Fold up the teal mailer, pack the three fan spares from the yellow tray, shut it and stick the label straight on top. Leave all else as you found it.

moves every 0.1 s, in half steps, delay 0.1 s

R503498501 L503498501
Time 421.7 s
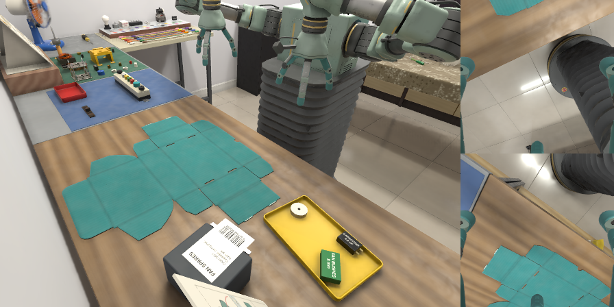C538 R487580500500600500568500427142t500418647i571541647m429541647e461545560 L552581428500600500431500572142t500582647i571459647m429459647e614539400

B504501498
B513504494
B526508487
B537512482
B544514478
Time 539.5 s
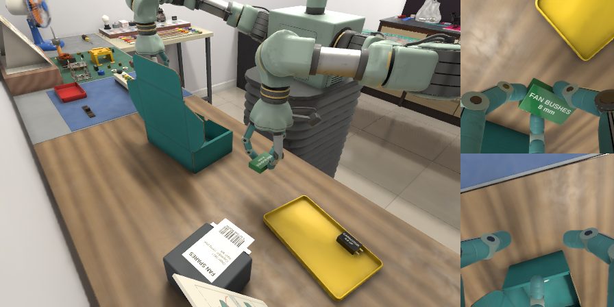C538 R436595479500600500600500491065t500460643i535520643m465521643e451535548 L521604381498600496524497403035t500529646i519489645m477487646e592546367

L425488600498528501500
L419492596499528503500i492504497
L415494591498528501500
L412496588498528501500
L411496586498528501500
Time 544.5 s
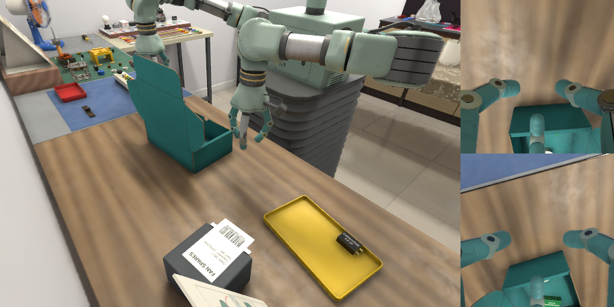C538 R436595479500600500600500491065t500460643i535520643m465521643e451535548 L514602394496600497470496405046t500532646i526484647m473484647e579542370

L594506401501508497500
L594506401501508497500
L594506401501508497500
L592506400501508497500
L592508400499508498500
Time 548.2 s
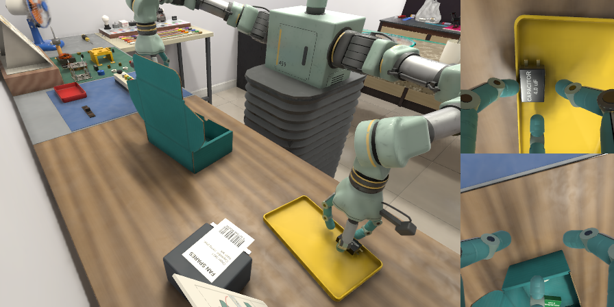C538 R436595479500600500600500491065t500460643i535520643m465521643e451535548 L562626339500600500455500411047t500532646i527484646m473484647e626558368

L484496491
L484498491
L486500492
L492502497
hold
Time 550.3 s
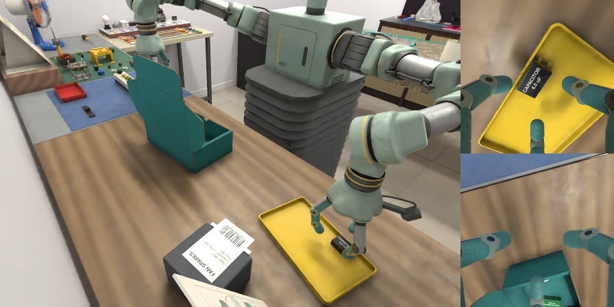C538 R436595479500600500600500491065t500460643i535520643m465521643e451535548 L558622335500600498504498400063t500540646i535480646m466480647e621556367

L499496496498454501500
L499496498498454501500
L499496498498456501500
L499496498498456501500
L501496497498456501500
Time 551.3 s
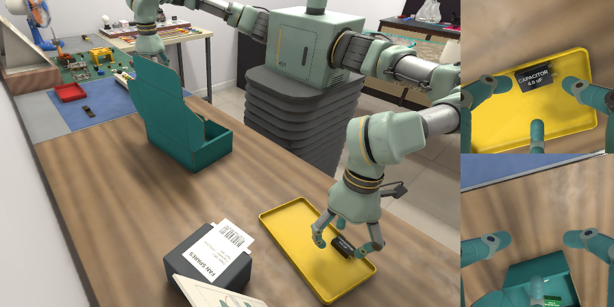C538 R436595479500600500600500491065t500460643i535520643m465521643e451535548 L557622333501600496567496426063t500540646i535480646m466480647e620557366

L499498498498456501500
L499496498498458501500
L500496500500470500500
hold
hold
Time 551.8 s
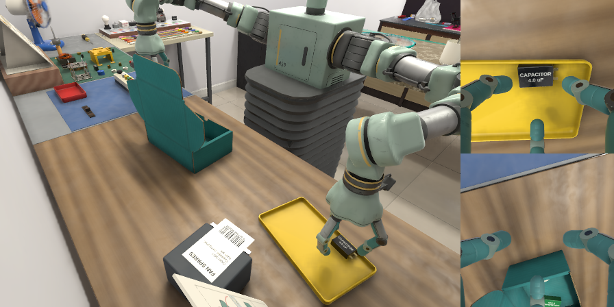C538 R436595479500600500600500491065t500460643i535520643m465521643e451535548 L557622332502600496586496448063t500540646i535480646m466480647e619558366

hold
L499506503
L499514503
L501522502
L501522502
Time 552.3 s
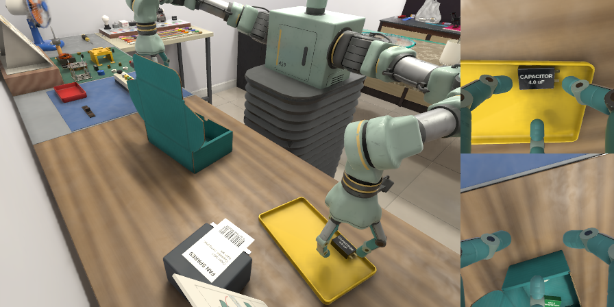C538 R436595479500600500600500491065t500460643i535520643m465521643e451535548 L557624332503600496586496449063t500540646i535480646m466480647e618558366

L501520504
L501514504
hold
hold
hold
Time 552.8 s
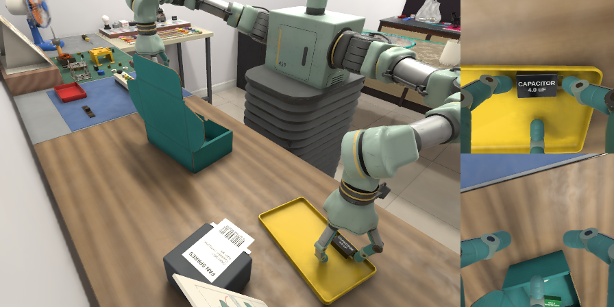C538 R436595479500600500600500491065t500460643i535520643m465521643e451535548 L557628332503600496586496449063t500540646i535480646m466480647e618560366

Lt500496500i497502500m504502500
Lt500495500i496502500m505503500
Li496502500
Lt500495500i496502500m505503500
Lt500496500i496502500m505503500
Lt500495500i496502500m505503500
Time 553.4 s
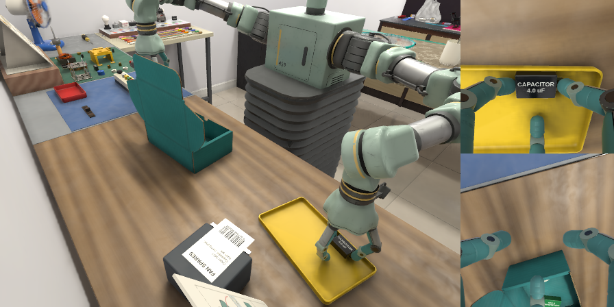C538 R436595479500600500600500491065t500460643i535520643m465521643e451535548 L557628332503600496586496449051t500533646i530482646m472484647e619560366

Lt500495500i501500500m505503500
L501498502t500501500m505503500
Lt500501500m505503500
Lm505503500
Lm505503500
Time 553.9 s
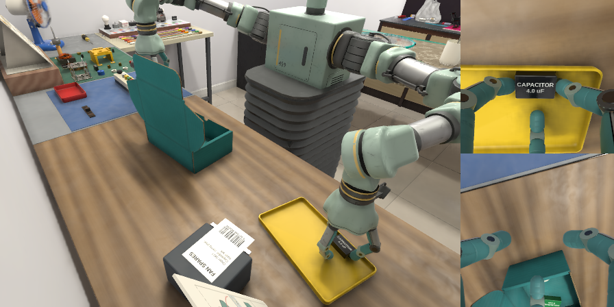C538 R436595479500600500600500491065t500460643i535520643m465521643e451535548 L557628332503600496586496449045t500532647i531482647m479488647e618560366

Lm505503500
Lm505503500
Lm505503500
Lm505503500
Lm505503500
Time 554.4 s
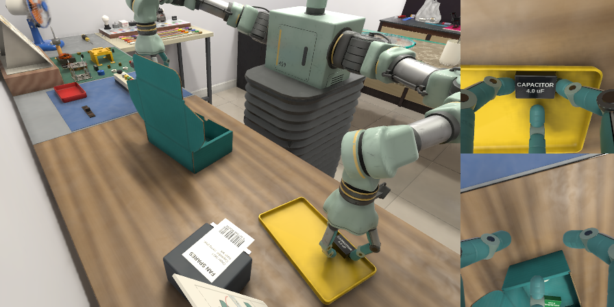C538 R436595479500600500600500491065t500460643i535520643m465521643e451535548 L557628332503600496586496449039t500532647i531482647m486492647e618560366

Lm505503500
Lm505503499
Lm506503499
Lt500499500i499501500m502501499
Lt500495499i494504499m504503497
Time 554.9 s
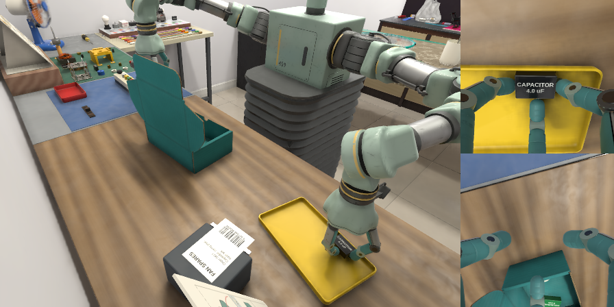C538 R436595479500600500600500491065t500460643i535520643m465521643e451535548 L557628332503600496586496449034t500532647i531482647m494496647e618560366

Lt500492498i490506497m507504495
Li490506497
Lt500494498i494505498m504502498
Li494506498m503502498
hold
L501496504m504502498
Li494507498
Lt500493498
Lm504502497
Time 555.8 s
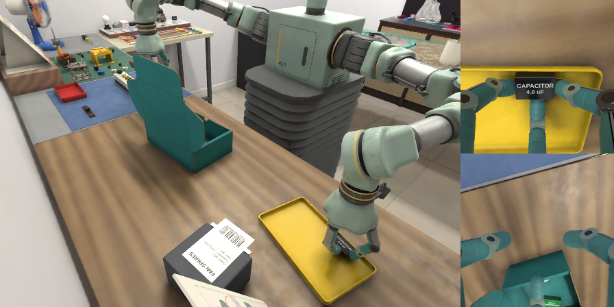C538 R436595479500600500600500491065t500460643i535520643m465521643e451535548 L557628332503600496586496449029t500531646i529482646m496498644e619560366

Li493507497
hold
Li493508497
hold
Lt500492497i492508497m505503497
L501490502
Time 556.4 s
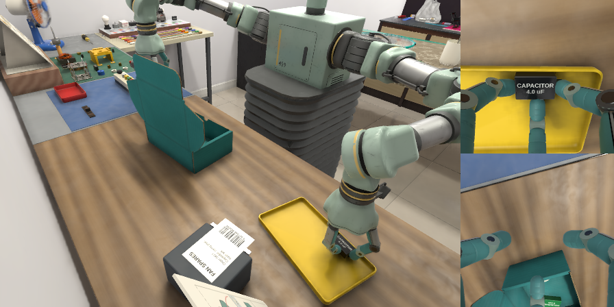C538 R436595479500600500600500491065t500460643i535520643m465521643e451535548 L557628332503600496586496449029t500531646i529483646m497498644e619560366

L501482502
L500464504
L500448506i492509497
L500426511t500491497
L501416513
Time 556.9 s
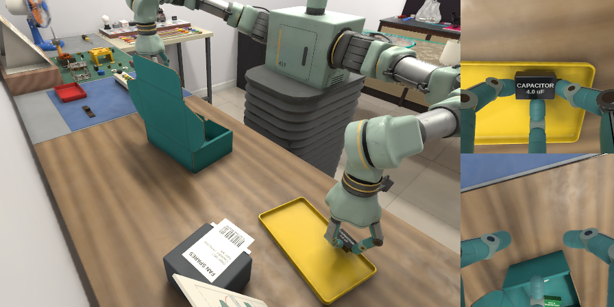C538 R436595479500600500600500491065t500460643i535520643m465521643e451535548 L557622332503600496586496449029t500531646i529483646m497499644e619559366

L501434513
L501464508
hold
hold
hold
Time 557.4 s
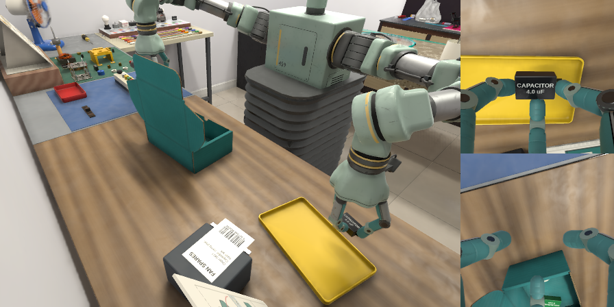C538 R436595479500600500600500491065t500460643i535520643m465521643e451535548 L557612334503600496586496449029t500531646i529483646m497499644e620554367

L485492523
L469488547e482488498
L446484577498500501500
L436482594
L428480606
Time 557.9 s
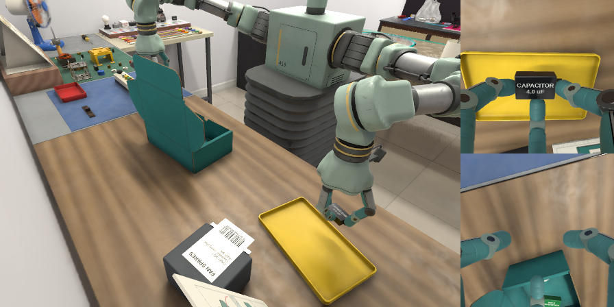C538 R436595479500600500600500491065t500460643i535520643m465521643e451534548 L551611342502600495586496449029t500531646i529483646m497499644e618553366

L426480606i492510497m504503498
L426480606
L426480606501498502500
L426480606
L426480606e410482505
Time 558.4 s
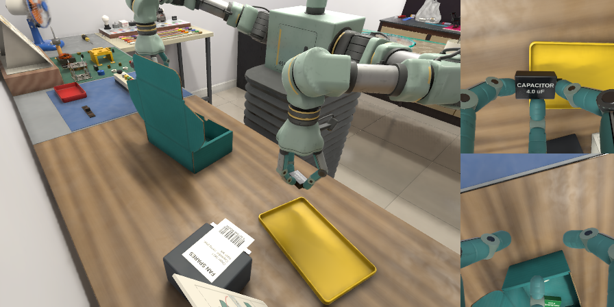C538 R436595479500600500600500491065t500460643i535520643m465521643e451535548 L535607365502600495586496449029t500531646i529483646m497499644e606550366

L426480606
L425480605
L422482603
L419484600
L416486597
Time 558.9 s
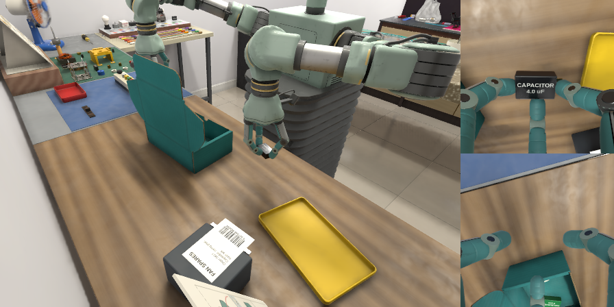C538 R436595479500600500600500491065t500460643i535520643m465521643e451534548 L518604387502600495586496450029t500531646i529483646m497499644e586547368

L415488596
L412490594
L410492593
L406494590499498503500
L406494588
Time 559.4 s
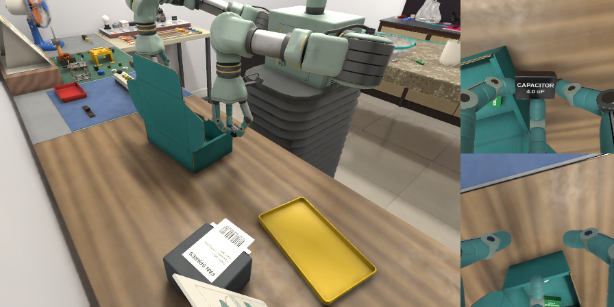C538 R436595479500600500600500491065t500460643i535520643m465521643e451534548 L499602408502600495586496450029t500531646i529483646m497499644e562545376

L408494588
L408494588
L408494588i492510497m503502498
L409500581
L424522553
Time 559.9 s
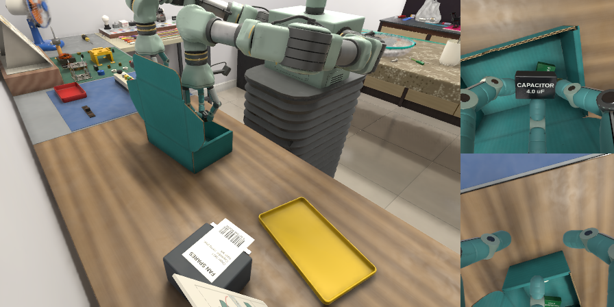C538 R436595479500600500600500491065t500460643i535520643m465521643e451534548 L478601427502600495587496451029t500531646i529483646m497499644e540544393

L442550521
L468570500
L487578494
L499580498
L504576500
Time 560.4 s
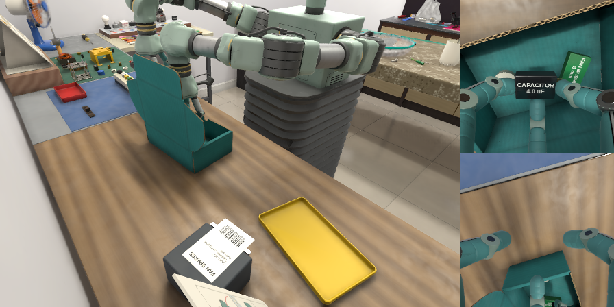C538 R436595479500600500600500491065t500460643i535520643m465521643e451534548 L467614431502600495587496451029t500531646i530483646m497499644e530552402

L504566500
L504552500
L504536499
L504524499
L502514499
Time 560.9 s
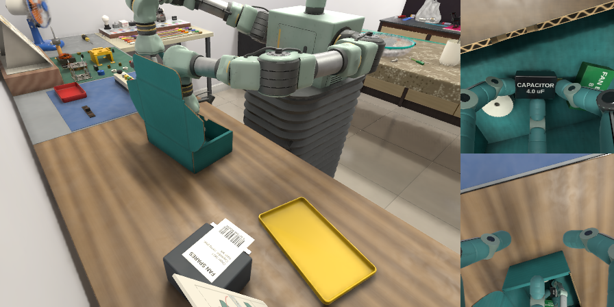C538 R436595479500600500600500491065t500460643i535520643m465521643e451534548 L468626432501600495587496450029t500531646i530483646m497499644e529561401

hold
L503502501
hold
Lm502502499
hold
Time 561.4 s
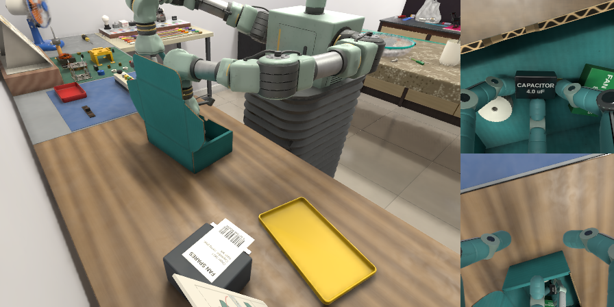C538 R436595479500600500600500491065t500460643i535520643m465521643e451534548 L468628431501600495587496451029t500531646i530483646m497499645e529563401

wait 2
Lt500493498i494507498m502502499
Lt500498499i498503499m501501499
Lt500501500i501500500m499500500
Lt500502500i502499500m498499500
Lt500503500i503498500m497498500
Lt500505500i504498500m496497500
Lt500514500i510494500m481489501
Lt500515500i507496500m474485502
Lt500513500i502498500m476486502
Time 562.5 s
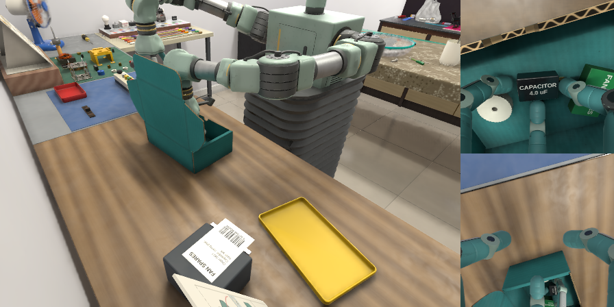C538 R436595479500600500600500491065t500460643i535520643m465521643e451534548 L468628431501600495587496451044t500538646i535480646m490495645e529563401

Li497501500
Li496502500
hold
Lt500500501m499499500
Lt500498501i499501500
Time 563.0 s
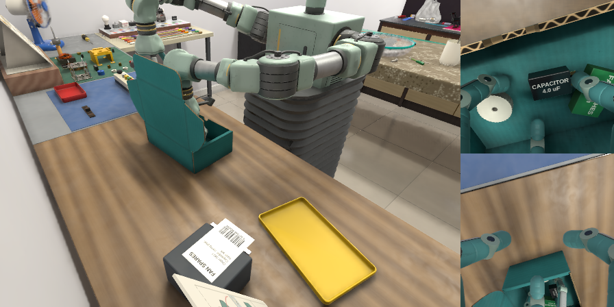C538 R436595479500600500600500491065t500460643i535520643m465521643e451534548 L468628432501600495587496451071t500550646i536479646m466481647e529563401

Lt500497500
Lt500497500
Lt500497500
Lt500497500
Lt500497500
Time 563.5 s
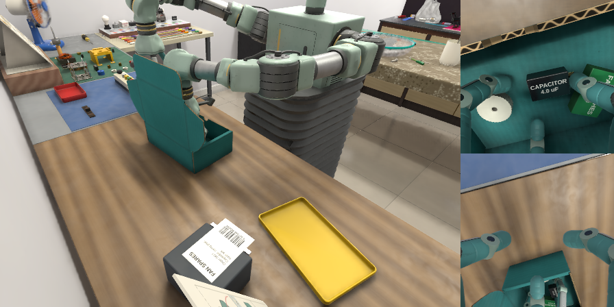C538 R436595479500600500600500491065t500460643i535520643m465521643e451534548 L468628431501600495587496451069t500548647i535480646m466480647e529563401

Lt500497500
hold
Lt500498500
hold
hold
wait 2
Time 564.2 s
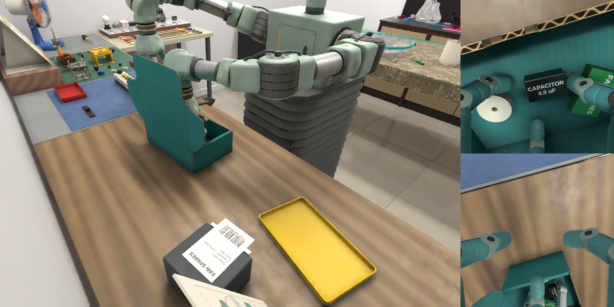C538 R436595479500600500600500491065t500460643i535520643m465521643e451534548 L468628431501600495587496451066t500545646i535480646m466480647e529563401

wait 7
Lt500500499
hold
hold
hold
Lt500500501
hold
hold
hold
hold
hold
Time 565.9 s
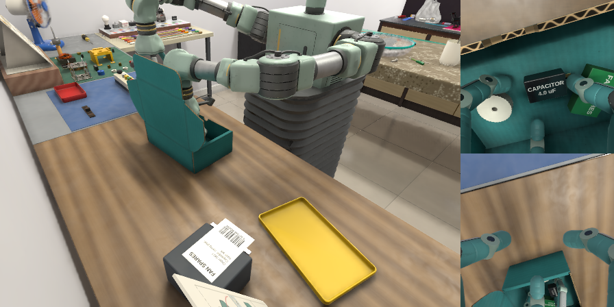C538 R436595479500600500600500491065t500460643i535520643m465521643e451534548 L468628431501600495587496451067t500545647i535480646m466480647e529563401

hold
hold
Lt500501500
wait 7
L502496499
hold
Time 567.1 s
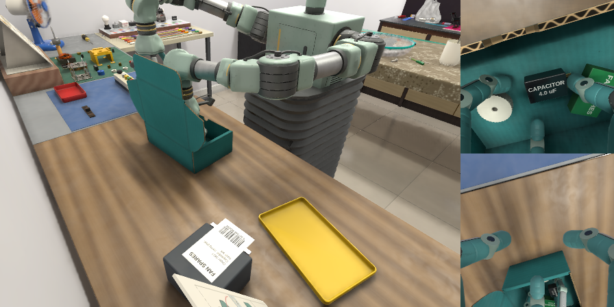C538 R436595479500600500600500491065t500460643i535520643m465521643e451534548 L468628432501600495587496451067t500545647i535480646m466480647e529563401

L502494499
L504492500
L504484500
L504474500t500498500
L502456499t500496500
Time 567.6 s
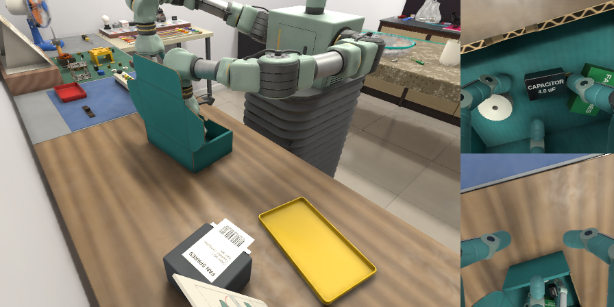C538 R436595479500600500600500491065t500460643i535520643m465521643e451534548 L468627432501600495587496451067t500546647i535480646m466480647e529562401

L502436499t500495500
L502412499t500496500
L507396502500502500500
L522400506502510506500
L539414511502520510500
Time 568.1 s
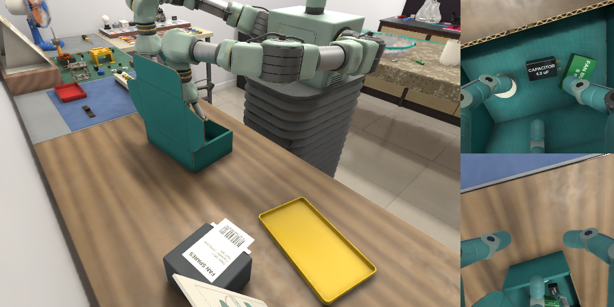C538 R436595479500600500600500491065t500460643i535520643m465521643e451534548 L468613431501600495587496450064t500540647i535480646m466480647e530552402

L550436513501530508500
L550454513498534505500
L536472510498526501500
hold
hold
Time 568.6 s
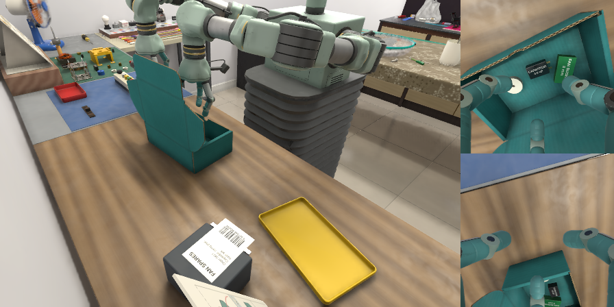C538 R436595479500600500600500491065t500460643i535520643m465521643e451534548 L476600434495600495576500435063t500540647i535480646m466480647e536543397

L504498500500500500500
hold
hold
L502498499
L502498499t500506502i505497502m494497502
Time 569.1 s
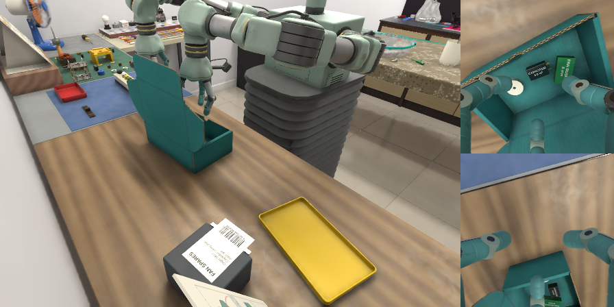C538 R436595479500600500600500491065t500460643i535520643m465521643e451534548 L476599434495600495575500434063t500540647i535480646m466480647e537543396

Lt500519503i517490503m483490503
Lt500532502i528484502m471483502
Lt500530499i529483498m470483498
Lt500522496m480488496
Li510494497
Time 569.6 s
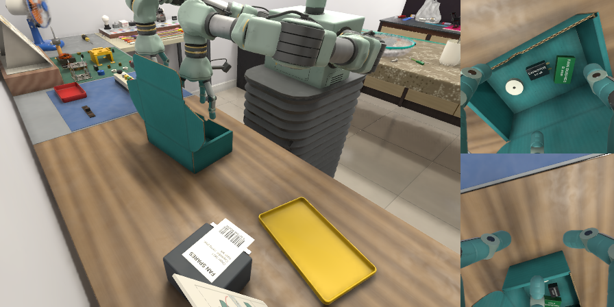C538 R436595479500600500600500491065t500460643i535520643m465521643e451534548 L476599434495600495575500434126t500571650i561465649m438465650e537543396

hold
hold
hold
R502494495499484503500t500502498i497498495m504498495 L507496495498514501500t500495500i496502500m504502500
R499488487498468505500t500509494i490494490m511494490 L513492489496530500500t500486500i489506500m510506500
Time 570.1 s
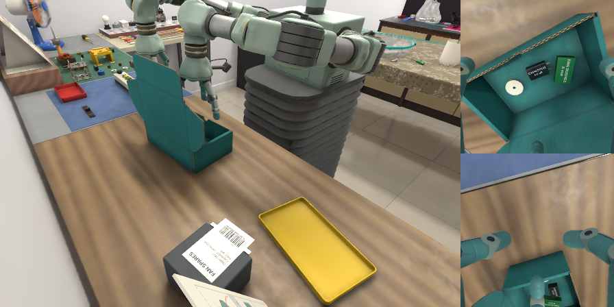C538 R436595479500600500600500491065t500460643i535520643m465521643e451534548 L476599434495600495575500434142t500582646i571459647m429459647e537543396

R498482479497456508500t500512490i490494491m510494491 L518488480494540500500i490506500m510506500
R496478474497454508500t500509493i491495495m509494495 L522484474494544500500t500491500i491505500m509506500
R495478472496454506500i498499498m502499498 L525484471494544500500t500494500i490506500m509506500
R495476470496454506500t500502499i497498499m503498499 L525482471493544498500i490506500m510506500
R494476468496454506500t500503499m502499500 L525484471493544498500t500496500i491505500m510505500
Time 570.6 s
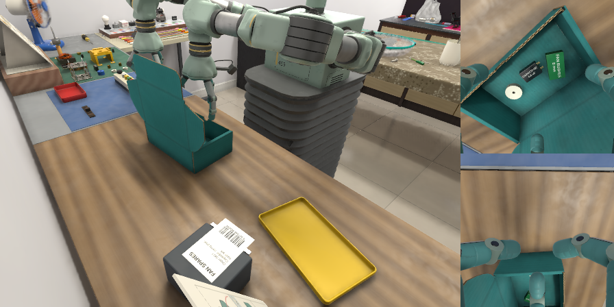C538 R435592475496600497598504519038t500472633i523513633m477513633e452532546 L479597430493599492554497416115t500566647i556467647m443468647e541540394

R494476468497454508500t500496502i495498498m505497498 L525484471493544498500t500494500i490506500m510505500
R495476470497454508500t500506496i487493493m513493493 L524484469494542500500t500492500i490506500m510506500
R495476470497454508500t500504498i497498499m503498499 L525484471494542500500t500491500i490506499m510506499
R495476470496454506500t500510496i494496497m506496497 L525482471494542500500t500491500i490506494m510506494
R495476470496454506500t500499502i507504504m493504504 L525484471491544499500t500492500i490506490m510506490
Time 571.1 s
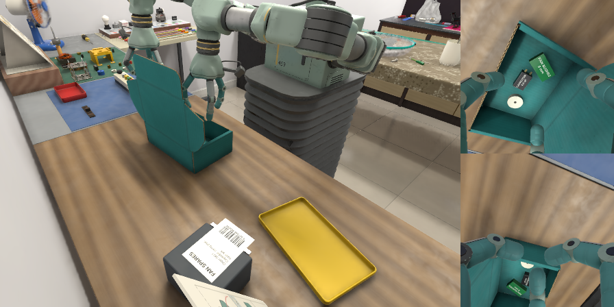C538 R433588468493600493585509551022t500477631i514508629m486508628e452530541 L484594423491599490524492403084t500555647i541476647m459476647e547536389

R495476470496454506500 L525484471491544499500t500492500i489506488m511506488
R495476470495456509500 L525484471493544498500t500489493i490506491m510506491
R495478470495456509500 L525484471494544500500t500488490i491505495m509505495
R495478470497454508500 L524484469494542500500t500488488i498501498m502501498
R493478471496454506500 L525484471494542500500t500489492i497502500m503502500
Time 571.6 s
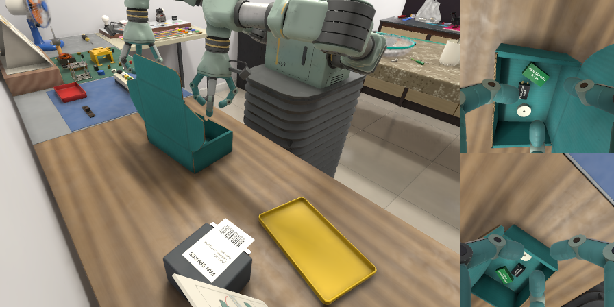C538 R431583461492599487562515577032t500476633i521512632m479512632e453529537 L489591417488599488491487401047t500539641i524486633m476486633e555532385

R493476471496454506500 L525484471493542498500t500491496
R493476471496454506500 L525484471493544498500t500493498
R495476470497454508500 L525482471493544498500t500503501i497502498m503502498
R494480468497454508500 L523482470494544500500t500498500i499500500m501500500
R494484468495454509500 L521482470494544500500
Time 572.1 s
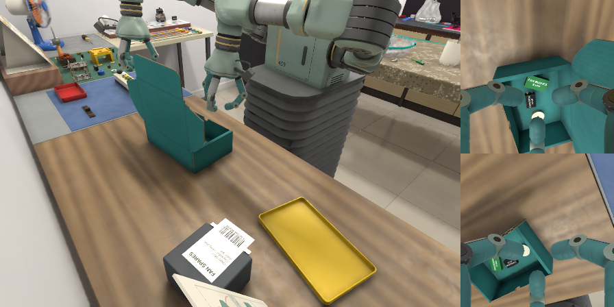C538 R429579454493598482531520593033t500476633i521512632m479512632e454528532 L493588410484598487460482410034t500527633i521488632m479488632e563530381

R491492467496456506500 L517482467494542500500
R489498468496456506500 L511480468491542499500
R489504468496454506500 L507480467491542499500
R490508469495454509500 L500478468493544498500
R494508472495454509500 L496478467494544500500
